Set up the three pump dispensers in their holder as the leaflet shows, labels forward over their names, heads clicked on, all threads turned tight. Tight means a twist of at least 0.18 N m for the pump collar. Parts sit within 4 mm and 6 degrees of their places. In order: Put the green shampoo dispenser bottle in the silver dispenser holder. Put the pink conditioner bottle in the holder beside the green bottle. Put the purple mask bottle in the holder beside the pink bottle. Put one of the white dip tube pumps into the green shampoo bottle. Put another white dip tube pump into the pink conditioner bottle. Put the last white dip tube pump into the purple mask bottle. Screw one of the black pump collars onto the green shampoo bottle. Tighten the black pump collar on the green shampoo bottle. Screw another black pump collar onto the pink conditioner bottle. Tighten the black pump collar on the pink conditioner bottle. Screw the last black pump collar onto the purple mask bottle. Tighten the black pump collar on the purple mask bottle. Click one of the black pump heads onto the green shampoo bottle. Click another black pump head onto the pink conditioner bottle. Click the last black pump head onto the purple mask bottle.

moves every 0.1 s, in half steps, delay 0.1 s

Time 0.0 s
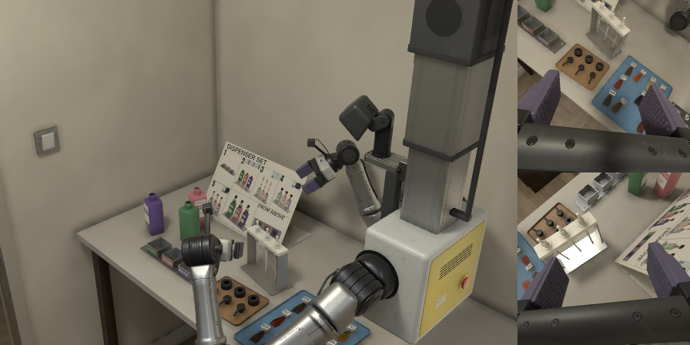C528 R538751712418557492488496599094e613795697 L478735594523551583597497475094e486777510

hold
R500498500 L500498500
R500492500e500492500 L500492500e500492500
R500484500e500484500 L500484500e500484500
R500476500e502476500 L500476500e502476500
R500470500e502468500 L500470500e502470500
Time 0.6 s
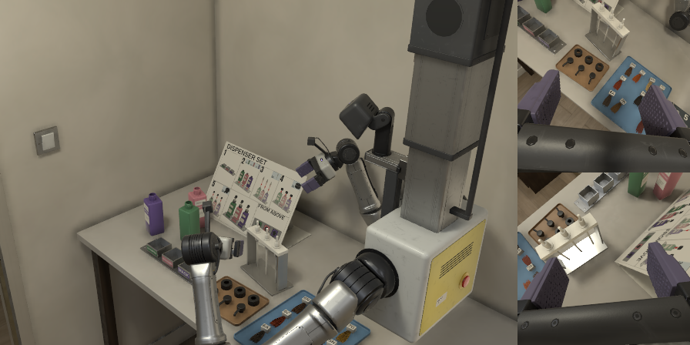C528 R538749712418557492488496599094e612793697 L478733593523551583597497475094e486775510

R500462500e500462500 L500462500e500462500
R500456500e498458502 L500456500e498456500
R500450500e494452504 L500450500e494450500
R500454502e496456502 L500454500e498456500
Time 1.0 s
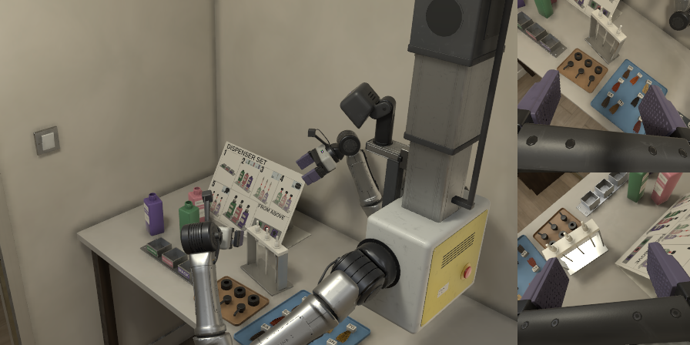C528 R538741712418557492488496599094e612785698 L478725593523551583597497475094e485766510

R500458500e498458500 L500458500e500458500
R500460500e500460500 L500460500e500460500
R500460500e500460500 L500460500e500460500
R500460500e500460500 L500460500e500460500
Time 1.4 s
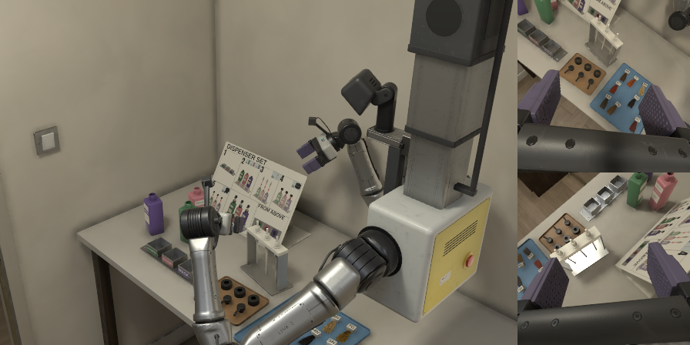C528 R538731712418557492488496599094e612775698 L478715593523551583597497475094e485757510

R500462500e502462500 L500462500e502462500
R500460500e500460500 L500460500e500460500
R500462500e500460500 L500462500e500460500
R500462500e500462500 L500462500e500462500
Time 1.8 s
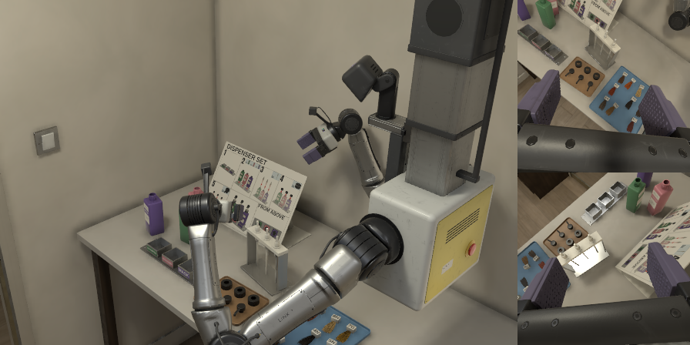C528 R538722712418557492488496599094e612767698 L478706594523551583597497475094e485748510

R500464500e500462500 L500462500e500464500
R500462500e500462500 L500462500e500462500
R500462500e500462500 L500464500e502462500
R500458500e500460500 L500460500e500460500
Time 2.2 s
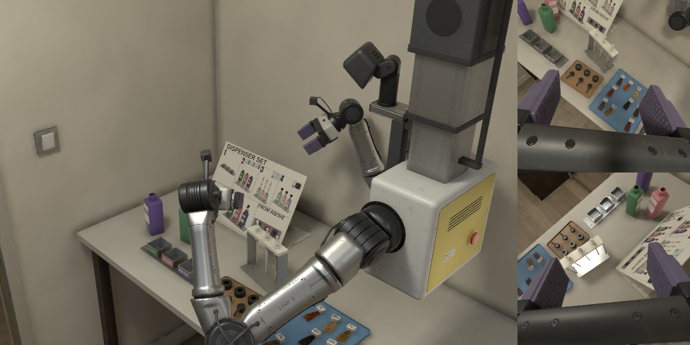C528 R538712712418557492488496599094e612756698 L478696594523551583597497475094e485737510

R500460500e500460500 L500458500e500460500
R500462500e500460498 L500460500e500460500
R500460500e500460500 L500460500e500460500
R500460500e500460500 L500462500e500462500
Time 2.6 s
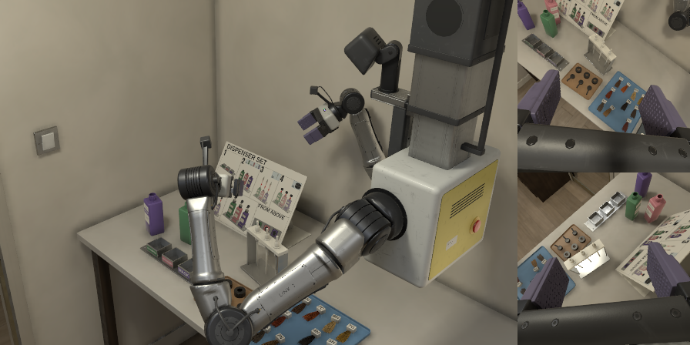C528 R538704712418557492488496599094e612749698 L478688594523551583597497475094e485730510

R500460500e500460500 L500460500e500460500
R500462500e502462500 L500462500e500462500
R500460500e500460500 L500460500e500460500
R500462500e500460500 L500462500e500462500
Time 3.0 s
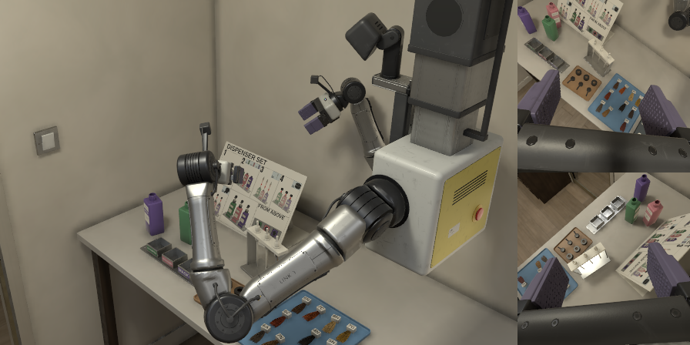C528 R538696712418557492488496599094e612740698 L478679593523551583597497475094e485722510

R500462500e500462500 L500462500e500462500
R500462500e500462500 L500462500e500462500
R500462500e500462500 L500462500e500462500
R500462500e500462500 L500462500e500462500
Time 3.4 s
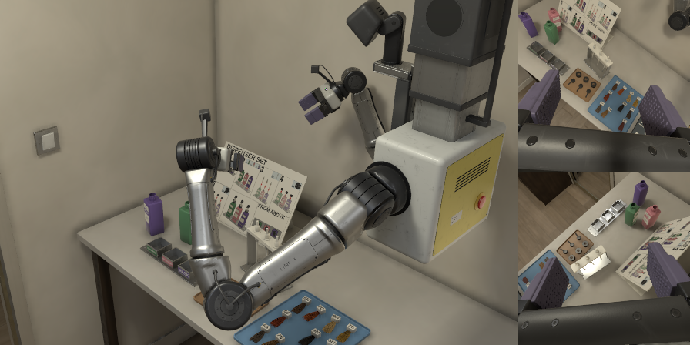C528 R538686712418557492488496599094e612730698 L478670594523551583597497475094e485711510

R500462500e500462500 L500462500e500462500
R500462500e500460500 L500462500e500462500
R500462500e500462498 L500462500e500462500
R500468500e502466496 L500468500e504466500
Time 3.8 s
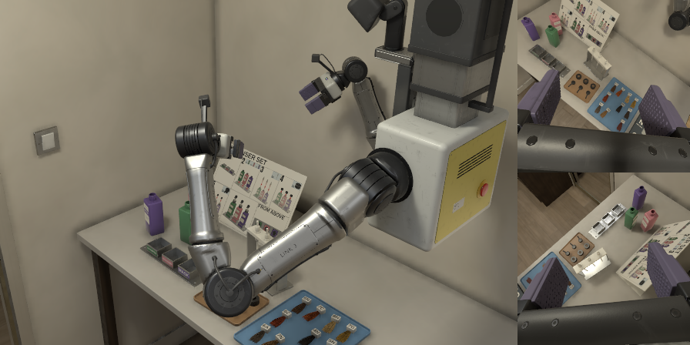C528 R538677712418557492488496599094e612721698 L478661594523551583597497475094e485702510

R500474500e506470496 L500474500e506472500
R500482500e504480498 L500482500e504482502
R500490500e502490500 L500490500e500490502
hold
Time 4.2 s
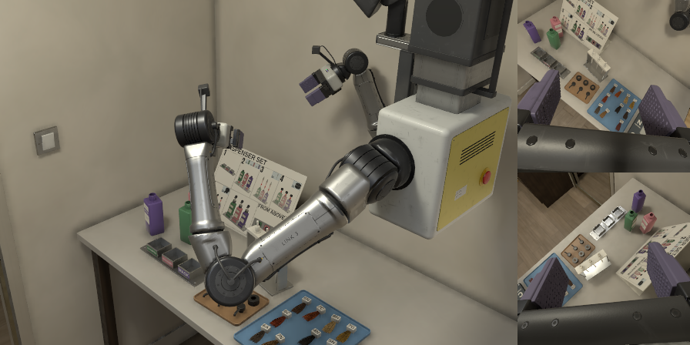C528 R538672712418557492488496599094e613717697 L478656594523551583597497475094e486698510

hold
hold
B500500503
B501500508
B503500515
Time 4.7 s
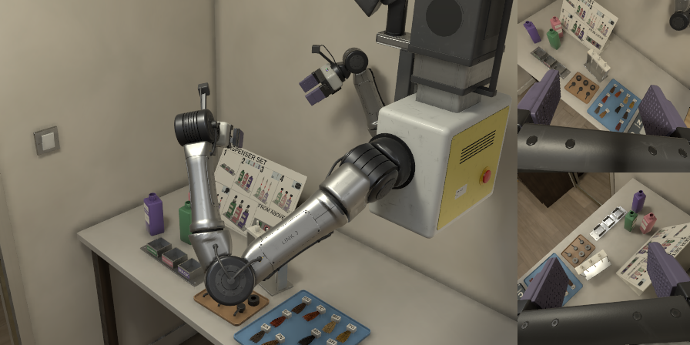C528 R537672711418557492487496599094e611717697 L478656593523551583597497476094e486698509

B504500522
B505500529
B506500535
B507499540
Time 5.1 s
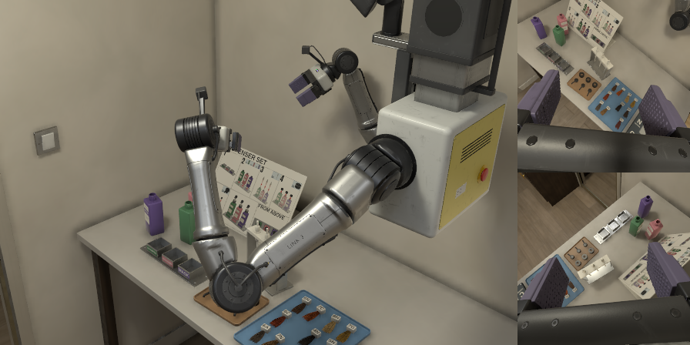C528 R527672707419557486480496598094e600717699 L476656584516551584598497483094e492698500

B509499545
B510499551
B511498557
B512497561
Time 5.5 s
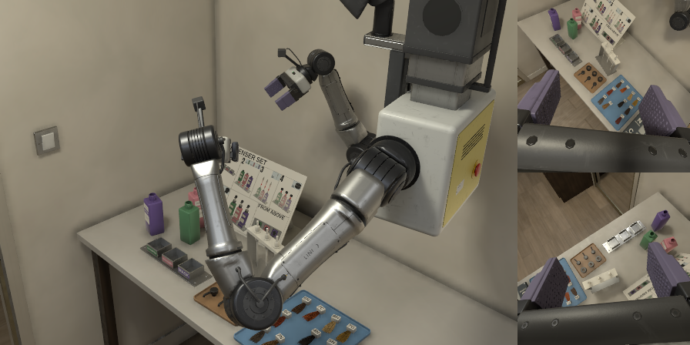C528 R510672698422557476468496595094e586717700 L475656570506551586600497495094e500698490

B513497565
B514496570
B515494573
B516493576
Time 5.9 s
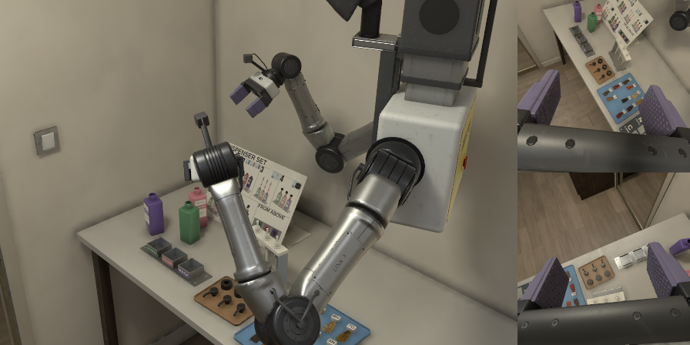C528 R482672679429557458447496585094e552716696 L477656546486551585598497518094e523698472

B516492578
B516491581
B516489581
B516488583
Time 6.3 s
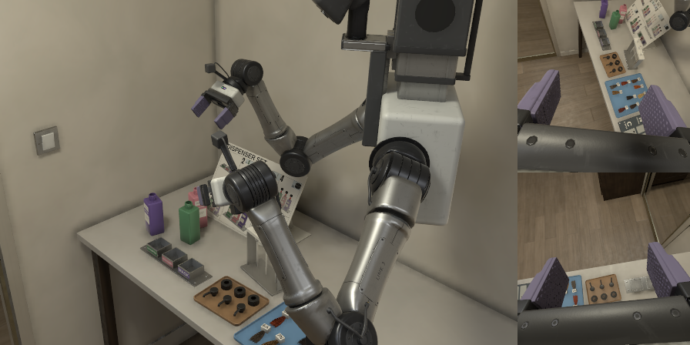C528 R459672653441557443428496570094e523716688 L487656524466551579591497541094e549698463

B515487584
B514486584
B513486582
B511485581
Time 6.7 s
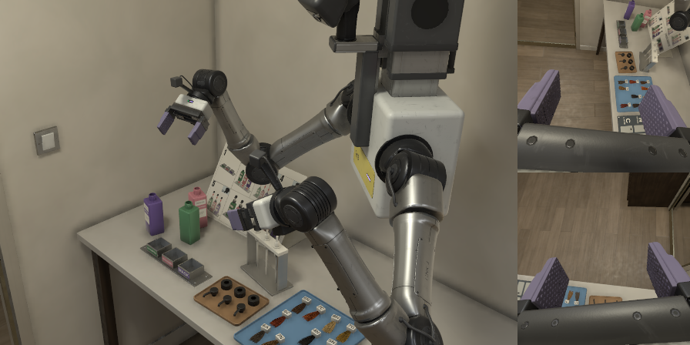C528 R443672623458557430413496549094e496716673 L503656505447551568577497563094e579698462

B510485580
B509485578
B508485575
B507485572
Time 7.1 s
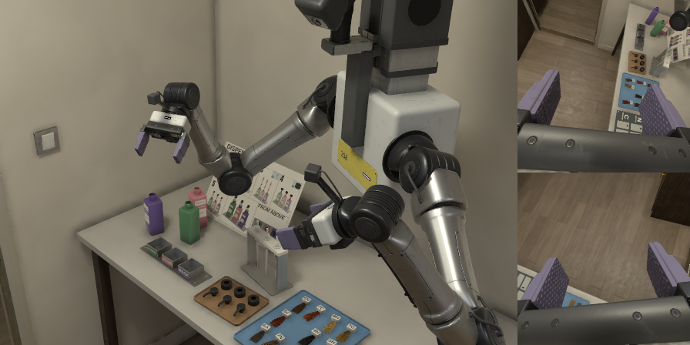C528 R438672593476557422404496526094e477716654 L524656493432551553560497580094e608698470

B505486569
B504488565
B503489560
B502489556
